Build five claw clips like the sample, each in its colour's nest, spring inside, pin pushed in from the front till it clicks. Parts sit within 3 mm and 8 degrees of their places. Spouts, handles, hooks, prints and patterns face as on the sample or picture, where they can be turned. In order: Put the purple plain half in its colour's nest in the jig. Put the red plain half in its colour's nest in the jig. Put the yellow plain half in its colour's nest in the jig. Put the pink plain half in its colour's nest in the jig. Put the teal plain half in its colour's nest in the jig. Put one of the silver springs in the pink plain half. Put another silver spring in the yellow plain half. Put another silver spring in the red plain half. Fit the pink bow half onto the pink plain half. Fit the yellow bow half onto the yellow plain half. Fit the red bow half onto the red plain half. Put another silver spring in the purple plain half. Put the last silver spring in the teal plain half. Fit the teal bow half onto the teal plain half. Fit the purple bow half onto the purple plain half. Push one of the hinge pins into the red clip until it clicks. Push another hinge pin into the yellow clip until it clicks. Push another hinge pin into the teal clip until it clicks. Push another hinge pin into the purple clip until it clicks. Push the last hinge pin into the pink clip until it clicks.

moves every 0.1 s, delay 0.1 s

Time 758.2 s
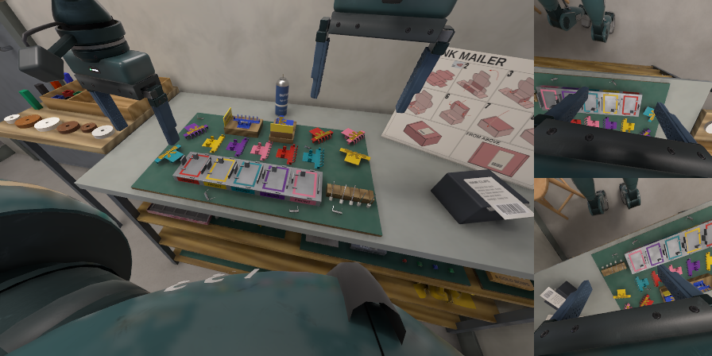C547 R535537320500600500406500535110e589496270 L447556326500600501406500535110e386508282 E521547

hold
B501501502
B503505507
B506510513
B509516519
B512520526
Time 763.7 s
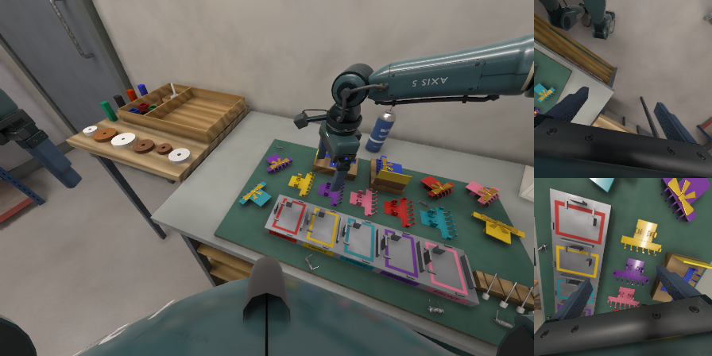C546 R544597343500600500504500600107e598517298 L416556299500600501400500499110e374509236 E500546

R526539510500527500500e510525502
R519529507500520500500e508520501
R511518505500512500500e503511501
R504508503501505499500e500504501
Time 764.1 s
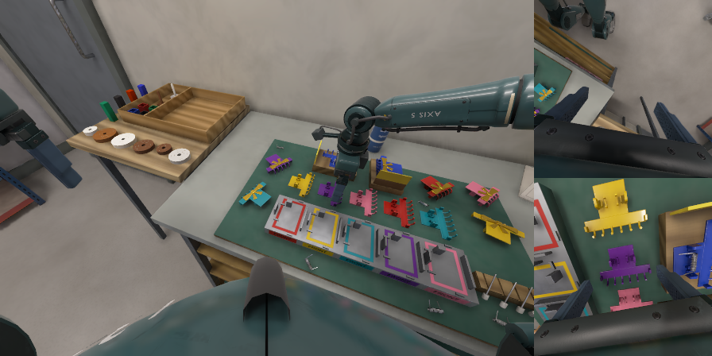C546 R552610346499600499533501594107e601524298 L416556299500600501400500499110e374509236 E500546

hold
R500499500500500500500
hold
R500500500
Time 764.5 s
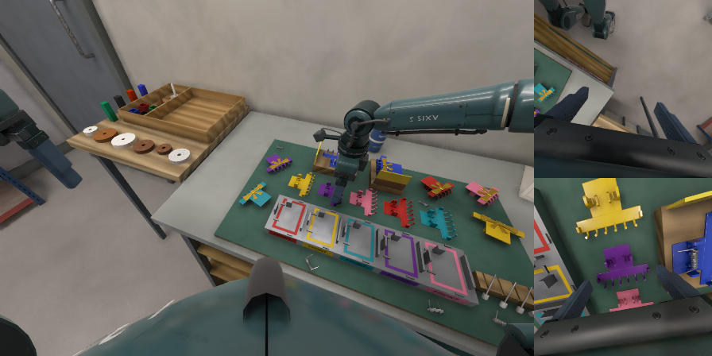C546 R553611347500600500536500593107e601525298 L416556299500600500400500499110e374509236 E500546

hold
R502501498
R503502497
R503507498
R501511499
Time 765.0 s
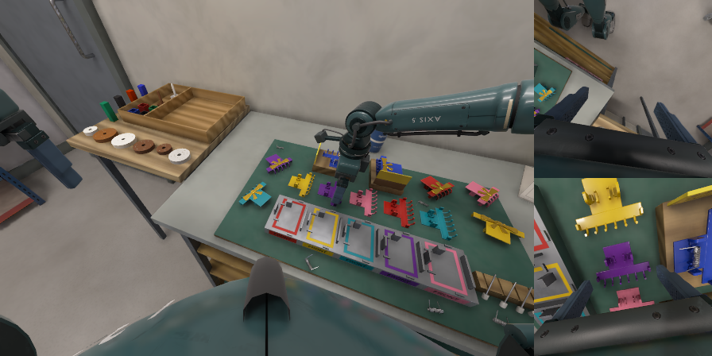C546 R554612346500600500536500593107e602526298 L416556299500600500400500499110e374509236 E500546

R500512500
R500510500
R500507500
R500503500500500500492
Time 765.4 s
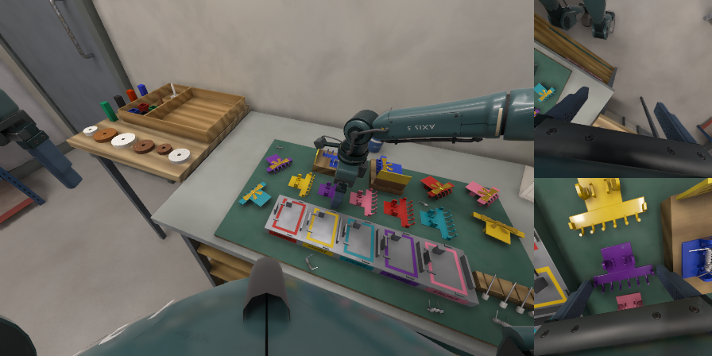C546 R554616346500600500536500593107e602528299 L416556299500600500400500499110e374509236 E500546

R500502500
R500501500500500500492
R500502500500500500492
hold
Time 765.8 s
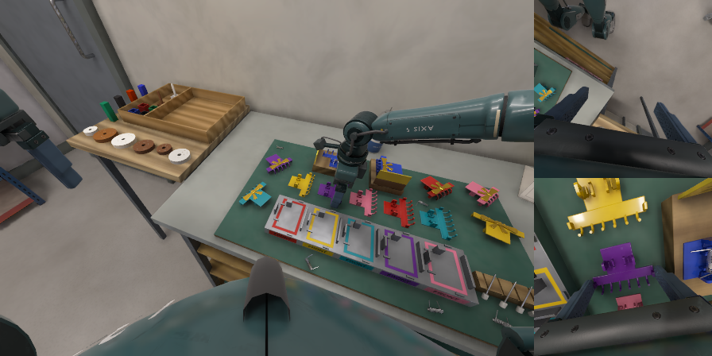C546 R554617346500600500536500593099e602528299 L416556299500600501400500499110e374509237 E500546

R500502500500500500492
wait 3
R501492499
R502482496
R506468488501500500500
R512462478
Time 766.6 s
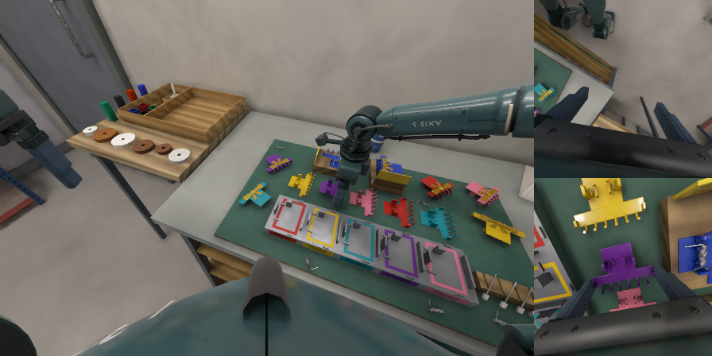C546 R555609343500600500536500593099e605525296 L416556299500600500400500499110e374509236 E500546

R519469466
R525482456500500499500e538500462
R528492451501500499500
R528497449e539519452
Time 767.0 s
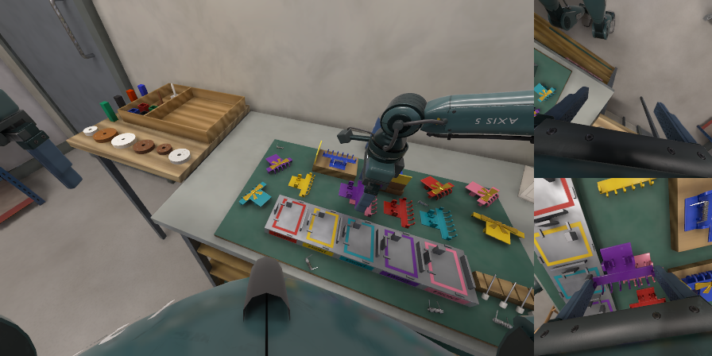C546 R564600329501600502536498593099e616522285 L416557299500600500400500499110e374509236 E500546

R528500448501500499500
R529501449
R526501454
R521501461500500500500
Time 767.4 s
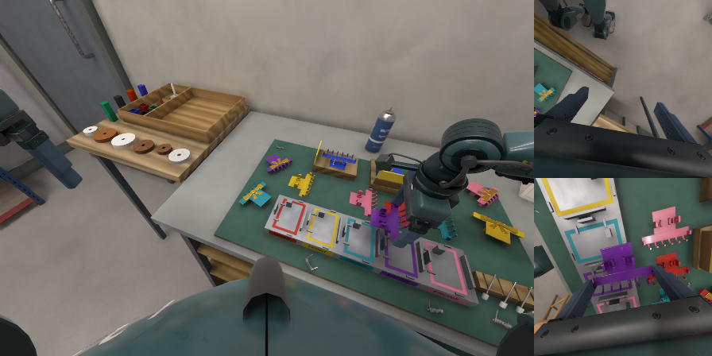C546 R576600307501600504536495593099e632530262 L416556299500600500400500499110e374509236 E500546

R515503473
R510505484500500499500
R505509493
R501511498
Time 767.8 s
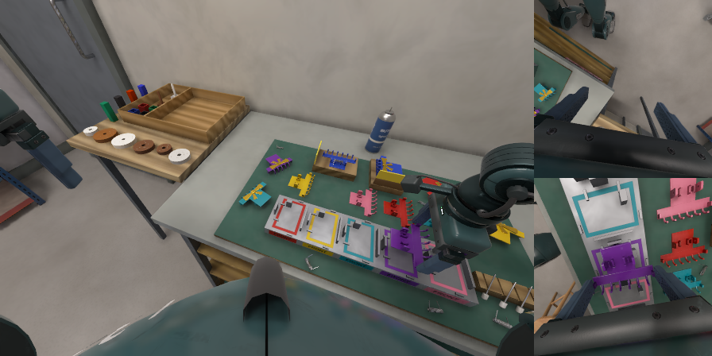C546 R582602297502600505536495593099e637539244 L416556299500600500400500499110e374509236 E500546

R500509500
R500505500
hold
hold
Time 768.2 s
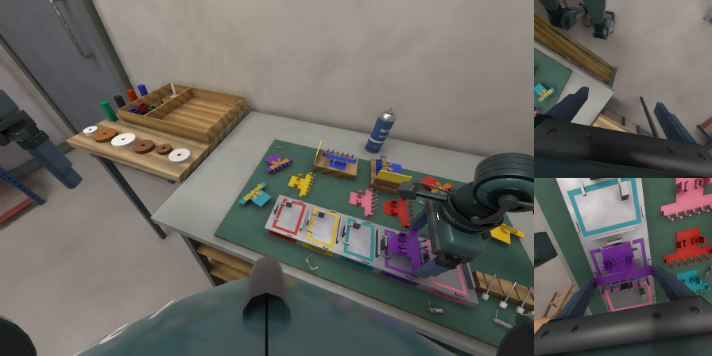C546 R582605297502600505536495593099e637539245 L416556299500600500400500499110e374509236 E500546

hold
R500504500
R499508499500500499500
R499510500
R500509502
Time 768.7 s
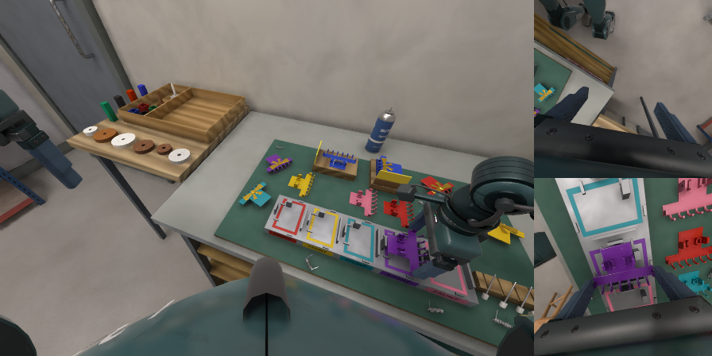C546 R582607296503600505535495593099e636539246 L416556299500600500400500499110e374509236 E500546

R500508502
R500505501
R499503500
R499502499
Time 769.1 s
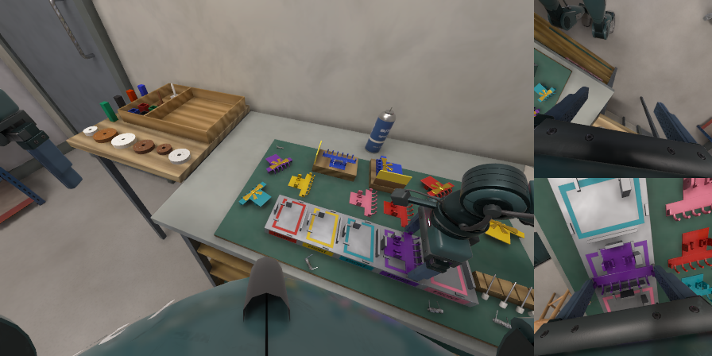C546 R582610297503600505536495593099e636539248 L416556299500600500400500499110e374509236 E500546

R499502499498500501500e501502501
R500502500496500502500e501502503
R500502500496500502500
hold
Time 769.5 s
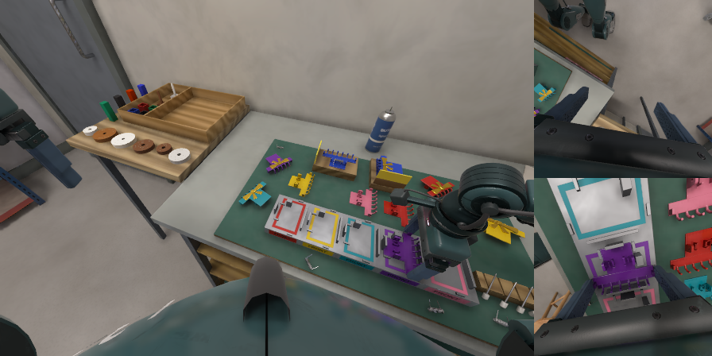C546 R581610297501600502536498593099e636539248 L416556299500600500400500499110e374509236 E500546

hold
hold
R500500500500500500510
R500500500500500500508
hold
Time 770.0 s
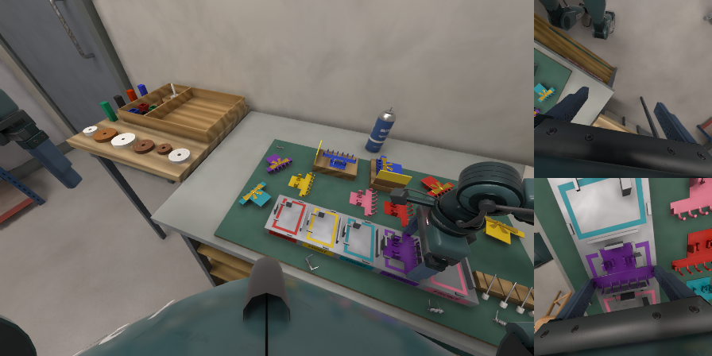C546 R581611297501600500536500593105e636539249 L416556299500600500400500499110e374509236 E500546

hold
R500495500
R500486500
R501477503
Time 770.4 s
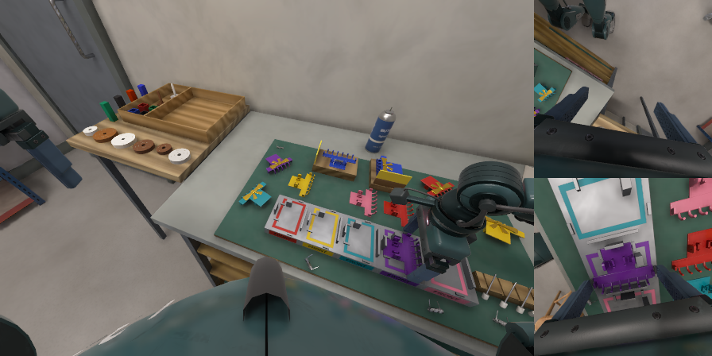C546 R581609297501600500536499593107e636539248 L416556299500600500400500499110e374509236 E500546

R504469507
R509471516
R515483527
R521494538
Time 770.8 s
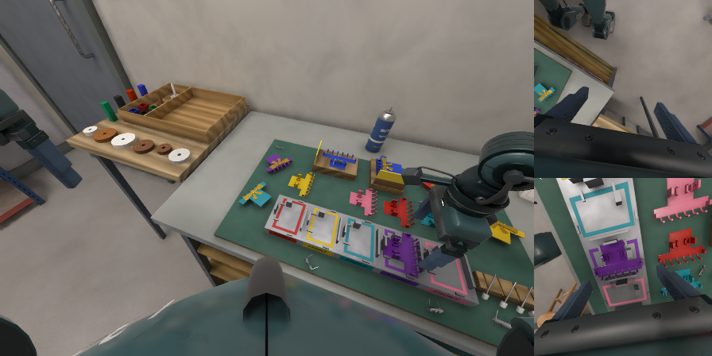C546 R584597302500600500536499593107e636537249 L416556299500600501400500499110e374509236 E500546

R526499546
R527500546
R524500541
R518504531
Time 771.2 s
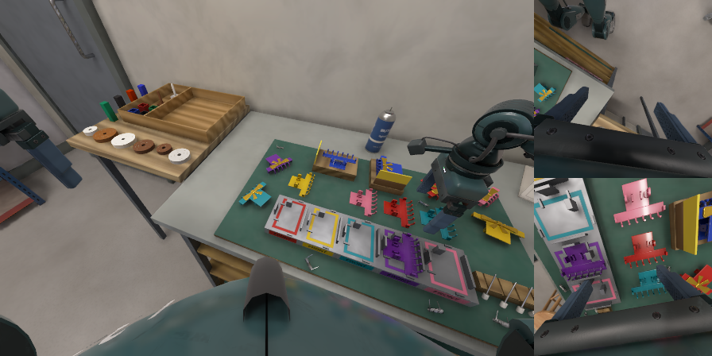C546 R595597321500600500536500593107e633534258 L416556299500600500400500499110e374509236 E500546

R511510519
R506519510
R502529504e497502508
R500530500
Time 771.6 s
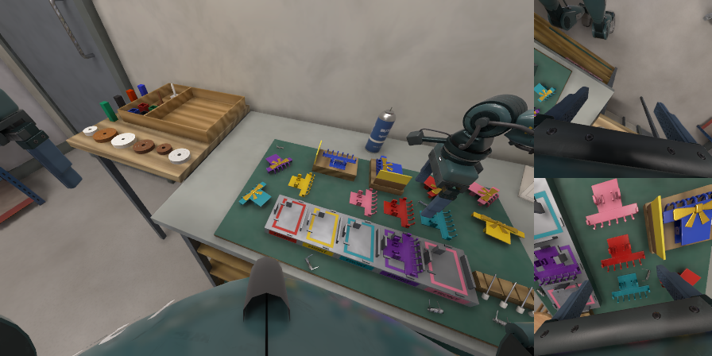C546 R599601328500600500536500593107e632535262 L416556299500600501400500499110e374509236 E500546

R500522500
R500513499
hold
hold
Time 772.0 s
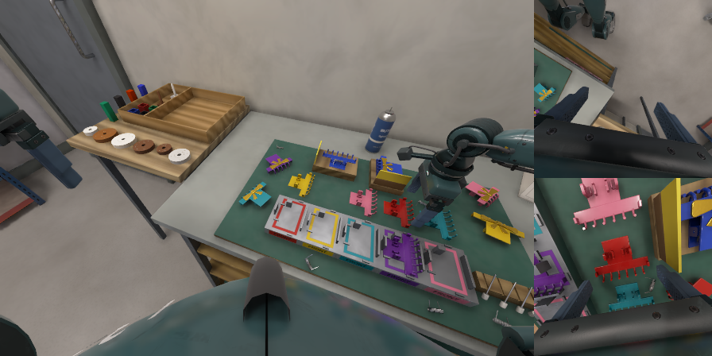C546 R599611328500600500536500593107e631536264 L416556299500600500400500499110e374509236 E500546

hold
R500506500
R500512500
R500513500
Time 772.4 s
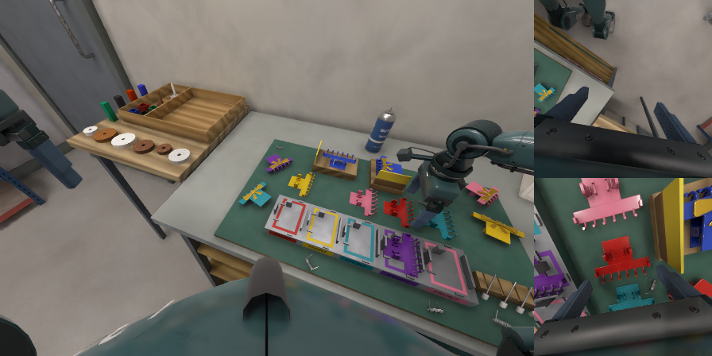C546 R599612328500600500536500593107e631536264 L416556299500600500400500499110e374509236 E500546

R500510500
R500507500
R500504500500500500492
R500502500
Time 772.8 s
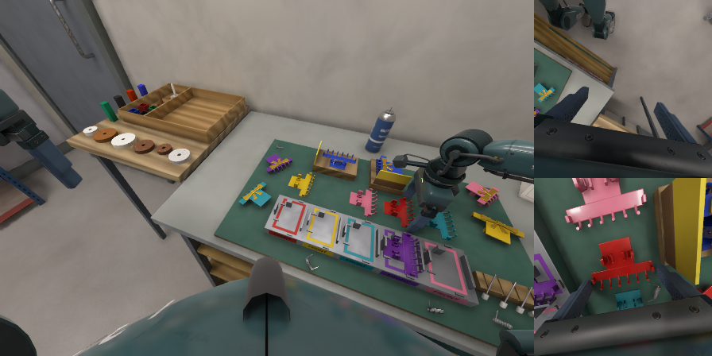C546 R599617328500600500536500593107e631537265 L416556299500600500400500499110e374509236 E500546

R500501500500500500492
R500501500500500500492
hold
R500501500500500500492
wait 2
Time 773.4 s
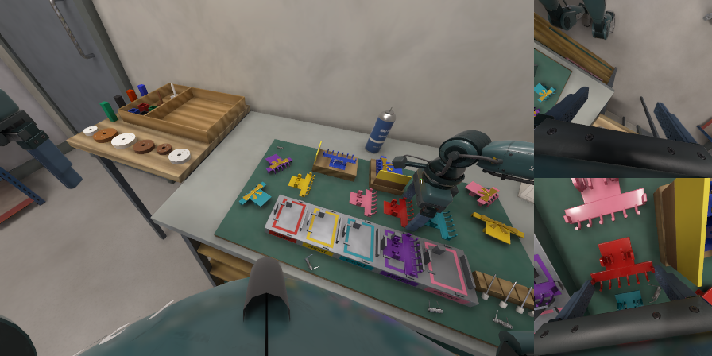C546 R599617328500600500536500593099e631538265 L416556299500600500400500499110e374509236 E500546

hold
R501492500
R501482500
R500470500
R499463500
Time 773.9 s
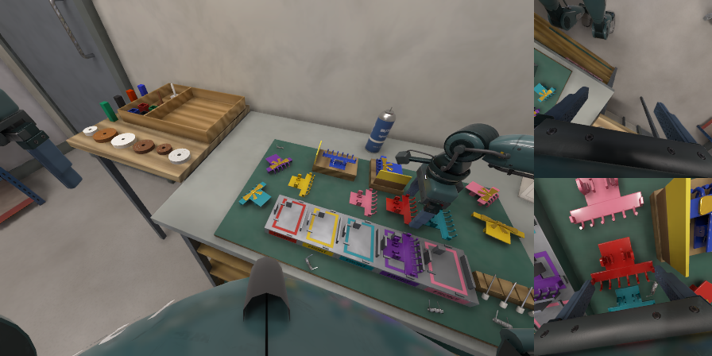C546 R599612328500600500536500593099e631537264 L416556299500600500400500499110e374509236 E500546

R495465499
R490473499
R479485498e497491506
R468495497
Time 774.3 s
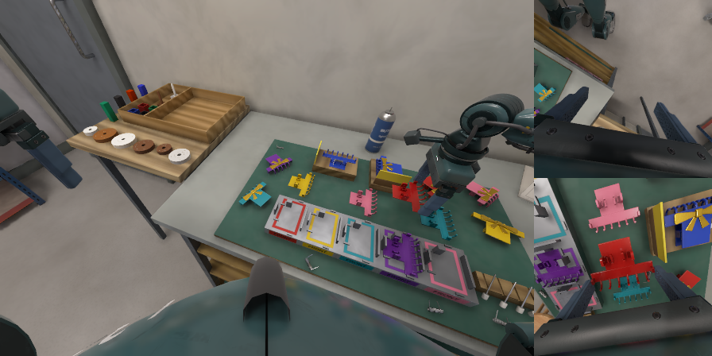C546 R594598328500600500536500593099e631533263 L416556299500600500400500499110e374509236 E500546

R456500496501500500500
R448501494
R444500494501500500500e483490529
R443500494501500500500
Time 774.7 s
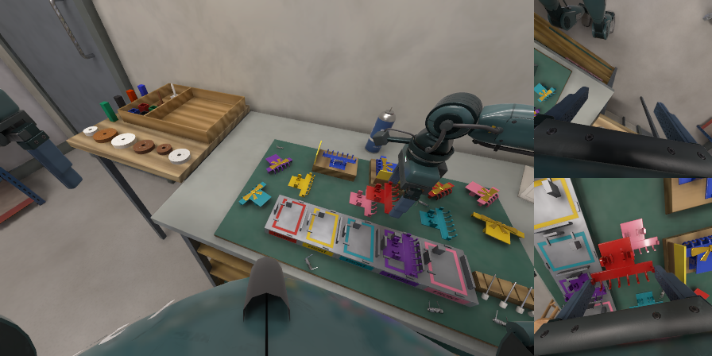C546 R576598326501600501536498593099e628531270 L416556299500600500400500499110e374509236 E500546

R443500494
R444500493501500500500
R444500493
R444500494501500501500e463491534
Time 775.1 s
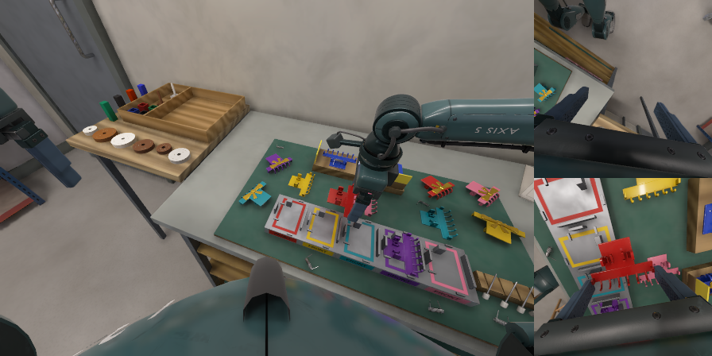C546 R551598323502600503536497593099e617527285 L416556299500600500400500499110e374508236 E500546

R446500494501500501500
R450501495501500500500
R460506496
R472511497
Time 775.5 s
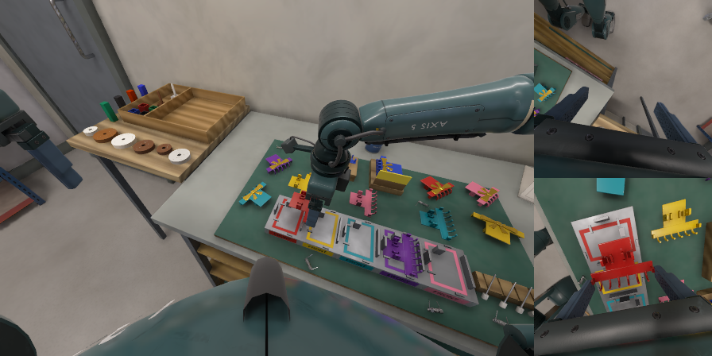C546 R527599320502600504536495593099e596525301 L416557299500600500400500499110e374509236 E500546

R485513498
R494513499
R498509500
R500505500
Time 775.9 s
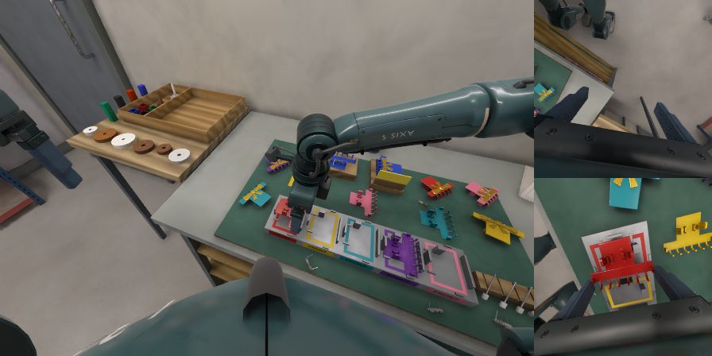C546 R523604319502600504536496593099e592528304 L416557299500600500400500499110e374509236 E500546

R500502501501500500500
hold
hold
R501503500
